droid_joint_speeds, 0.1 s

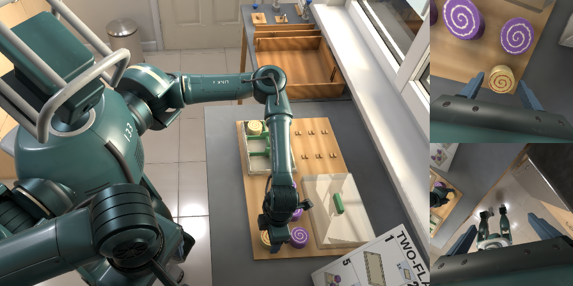R joints 152 35 -119 95 -42 99 -129, 379 -173 422, 0 0 -100, 0 -100 0, 110. L joints 97 36 -115 97 -86 69 -83, 469 163 47, -1 -1 -100, 61 -79 0, 72. Torso joints 426. Base. Camera 541 -261 947, -33 55 -77, 86 52 0

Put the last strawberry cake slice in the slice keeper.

[0.00, 0.00, 0.00, 0.00, 0.00, 0.00, 0.00, 0.00, 0.01, 0.02, 0.00, 0.02, 0.00, 0.01, 0.00, 0.35, 0.000, 0.000, 0.000, 0.00]
